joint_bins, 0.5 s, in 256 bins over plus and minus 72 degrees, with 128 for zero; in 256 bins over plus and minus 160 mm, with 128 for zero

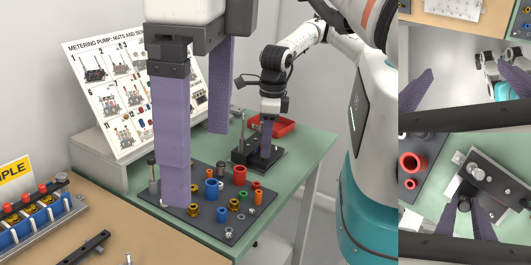R joints 109 63 -108 136 -85 83 66, 315 -233 57, 0 0 -100, 9 -100 0, 26. L joints 162 55 -121 97 -48 115 -139, 330 319 366, 0 0 -100, 0 -100 0, 128. Torso joints 329. Base. Camera 240 609 549, 27 -84 -47, -95 -31 0

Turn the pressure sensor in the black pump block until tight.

128 128 128 128 128 128 133 77 128 128 128 128 128 128 128 255 128 128 128 128
